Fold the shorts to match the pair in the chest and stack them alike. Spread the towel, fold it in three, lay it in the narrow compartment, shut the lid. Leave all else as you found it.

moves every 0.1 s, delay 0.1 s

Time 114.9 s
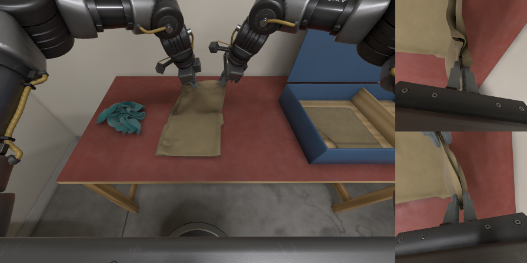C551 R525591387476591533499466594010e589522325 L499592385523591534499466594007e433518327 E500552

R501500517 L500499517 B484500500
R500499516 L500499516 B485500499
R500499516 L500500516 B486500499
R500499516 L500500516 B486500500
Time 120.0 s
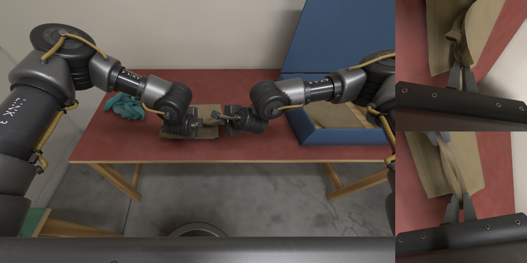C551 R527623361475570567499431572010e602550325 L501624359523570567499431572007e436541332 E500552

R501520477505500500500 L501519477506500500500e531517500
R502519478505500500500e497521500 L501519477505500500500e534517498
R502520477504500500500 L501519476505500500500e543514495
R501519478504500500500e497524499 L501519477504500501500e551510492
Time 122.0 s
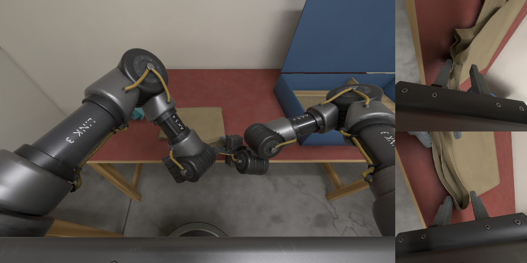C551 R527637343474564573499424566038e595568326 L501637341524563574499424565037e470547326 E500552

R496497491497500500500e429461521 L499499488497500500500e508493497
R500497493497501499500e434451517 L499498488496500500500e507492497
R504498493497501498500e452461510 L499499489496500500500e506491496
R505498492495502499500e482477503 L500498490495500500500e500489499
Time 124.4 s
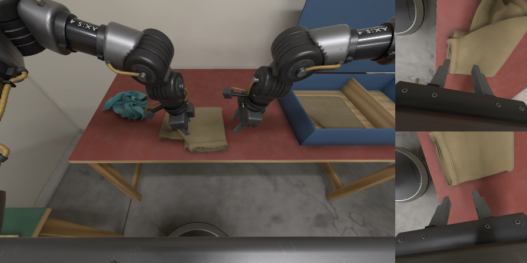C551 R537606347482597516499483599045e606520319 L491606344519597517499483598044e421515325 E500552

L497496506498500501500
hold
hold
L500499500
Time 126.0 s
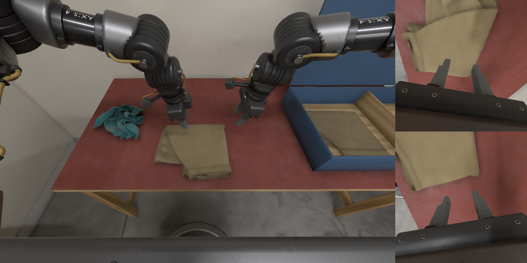C552 R539605349482597514499486599045e605519318 L490604346518597514499486599044e421515324 E500552

hold
hold
R497503507498500499500 L493503508498500501500
R493503510497500498503 L486503512496500502503
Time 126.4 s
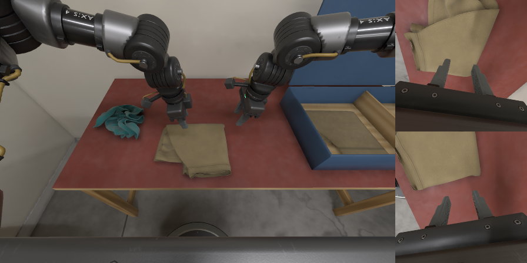C552 R539604349482597514499486599045e605519318 L490604346518597514499486599044e421515324 E500552

R489506516495500496500 L478506519494500503500
R487510520493500495505 L475511524493500504505
R486515522492500495500 L475515526492500505500
R488517521492501495500 L477518525492499505500
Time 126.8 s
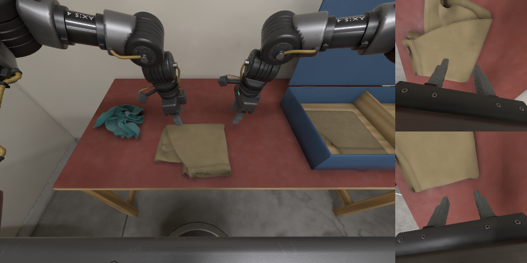C551 R535607356487599507498493600050e594521324 L482607354513599507499493600050e420518326 E500552

R490519519493501495500 L481518522493499505500
R491519518493500495504 L483520520493499505503
R492522517493500495500 L486522518493500505500
R493524517494500496500 L489524518494500505500
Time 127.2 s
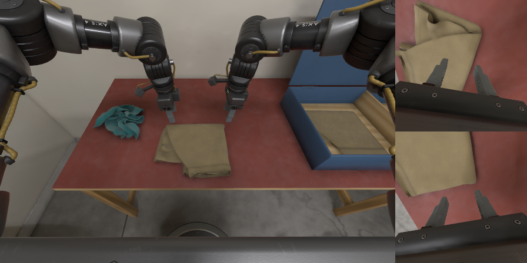C551 R531614363493600497499503600054e579526329 L475614362507600497499503600053e425524328 E500552

R494529515495500496500 L492528516495500504500
R495531514495500496500 L494530514495500504503
R496528510496500497500 L495528511496501503500
R497522508497500498503 L497523508497501502500
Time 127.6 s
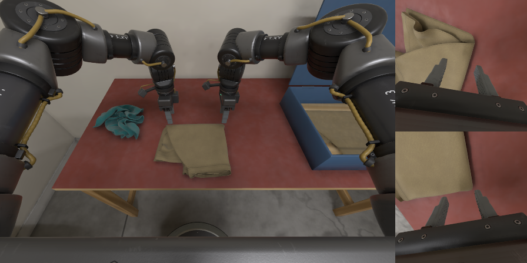C551 R529625368499599489499511599054e565535331 L472625368502599489498511599056e435532331 E500552

R499512504 L499513504499500501500
R500505501500500499500
R500500500
hold
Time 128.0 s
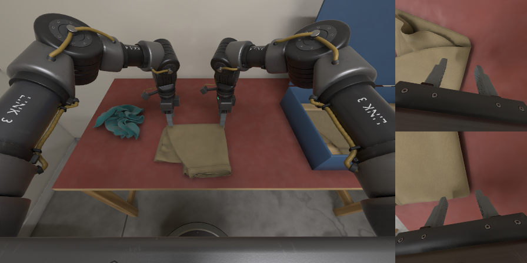C551 R528629370500599487499513599057e562538332 L471629369500599487499513599056e437535331 E500552

hold
hold
hold
hold
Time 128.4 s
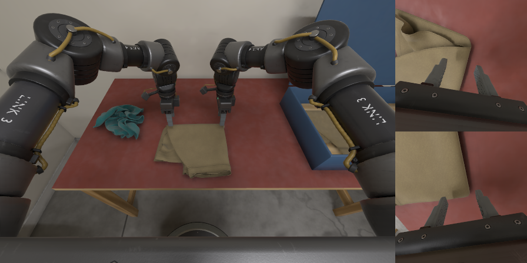C551 R528629370500599487499513599057e562538332 L471629369500599487499513599056e437535331 E500552

hold
hold
R498504499500500500497 L500504500500500500497
R497509499500499500493 L501509499500500501494
R495514499 L501515498
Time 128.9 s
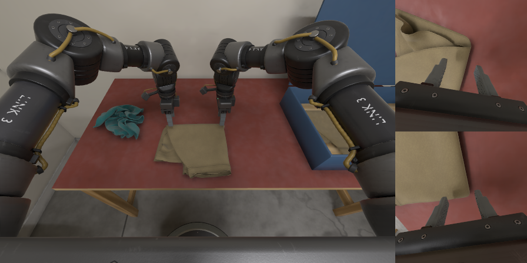C551 R527631370500599487499513599050e562539332 L471631369500599487499513599050e437536332 E500552

R495517499 L501518498e504508501
R495519499501500500500 L500519499
R496519499 L500519498
R498516499 L501516499
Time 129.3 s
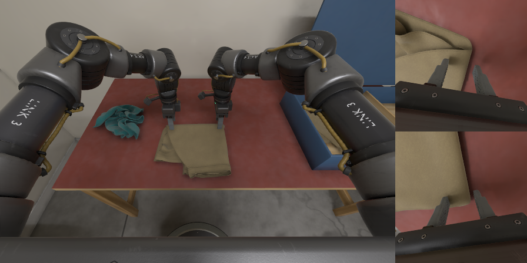C551 R526637370500599488498512599050e560543332 L472637369500599487499513599050e439540332 E500552

R500512499 L501512499
R500507499 L500507500
R500503500
L500500500
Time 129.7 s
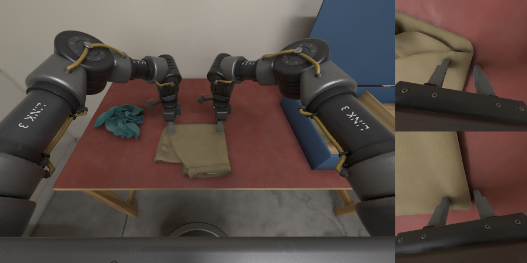C551 R526641369500599488498512599050e560546332 L472641368500599487499513599050e439542332 E500552

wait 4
R500501500 L500501500
R500502500 L500502499
R500503499 L500503499
R500504499 L500504499
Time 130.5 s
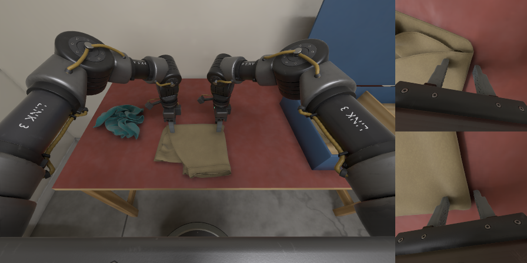C551 R526641369500599488498512599050e559546332 L472641368500599487499513599050e439543332 E500552

R500504499 L500504500
R500504500 L500504500
R500503500 L500503500
R500503499 L500504499
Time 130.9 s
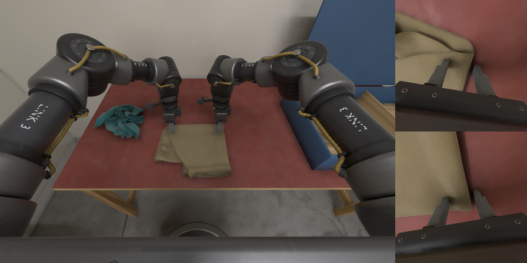C551 R526642369500599488498512599050e559547332 L472643368500599488499512599050e439544332 E500552

R500503499 L500504499
hold
hold
R500502500500500500495 L500502499500501500495
hold
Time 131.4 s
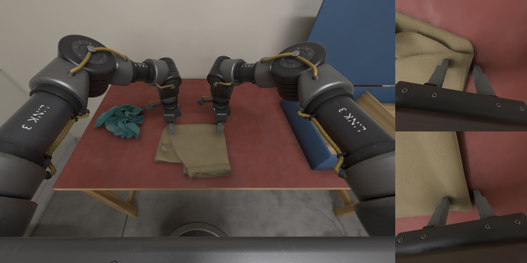C551 R526643369500599488498512599049e559547332 L472643368500599487499513599050e439544332 E500552

hold
R500502500500500500495 L499502500501500500495
hold
R500502501500500500496 L499503502500499500495
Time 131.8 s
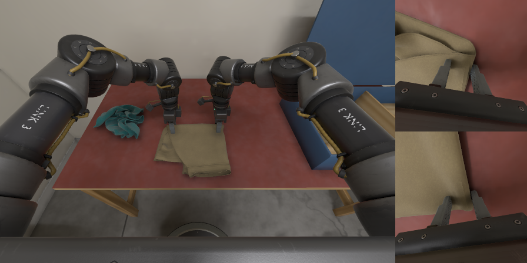C551 R525643369500599488498512599040e559547333 L472643368500599488499512599040e439544333 E500552

R500503501
hold
L500503501
R500503501
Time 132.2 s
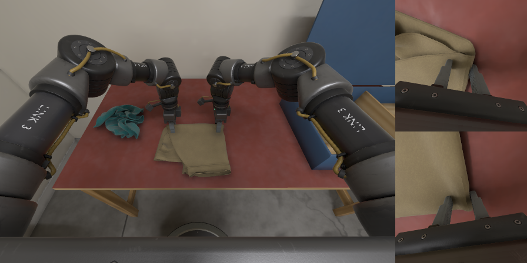C551 R525643369500599488498512599036e559548333 L472643368500599487499513599036e439544333 E500552

R500504501501500500495 L500504501501500500495
hold
R500503502500500500495 L499504501501500500495
R500503502
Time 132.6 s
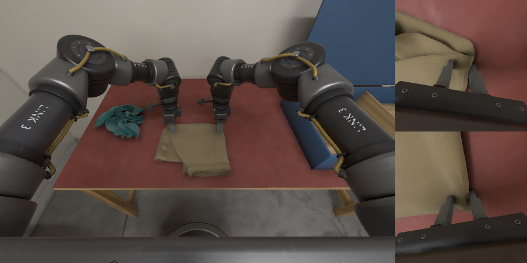C551 R525643369500599488498512599028e559548333 L472643368500599488499512599027e439544333 E500552

R500504502500500500496 L499504502500500501497
hold
R501504501501500500495 L499504502500500501495
hold
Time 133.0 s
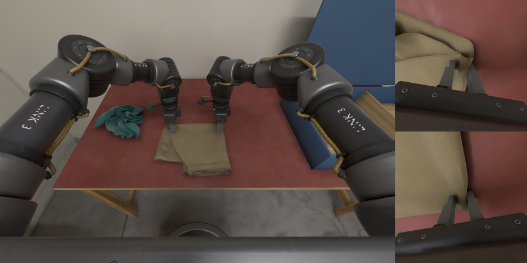C551 R525643369500599488498512599021e559548333 L472643368500599487499513599021e439544333 E500552

R500504501500500500495 L499504501501500500495
hold
R500504501500500500495 L499504501500500500495
hold
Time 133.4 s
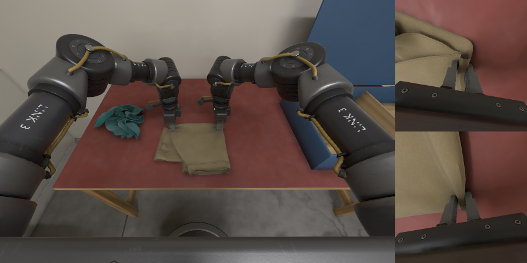C551 R525643370500599488498512599015e559547333 L472643368500599488499512599015e439544333 E500552

R501504500500500500495 L499504501500500500495
hold
R501505500500500499496
hold
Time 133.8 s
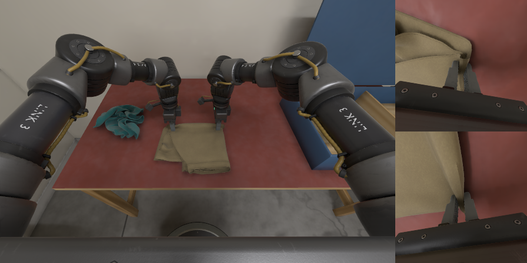C551 R525642370500599488498512599012e560547333 L472642369501599488499512599013e439544333 E500552

R501505500500500500496 L499505500500500501496
hold
R501505500499500500504 L499505500500500501504
hold
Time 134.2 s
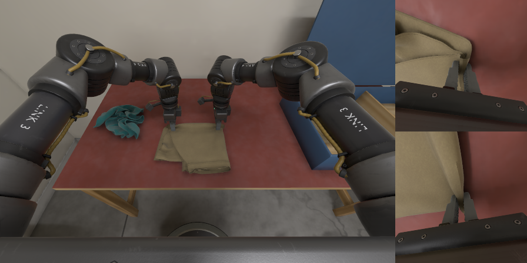C551 R525642370499599488498512599011e560547333 L472642369500599488499512599012e439544333 E500552

hold
hold
hold
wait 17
R500497497 L499497497
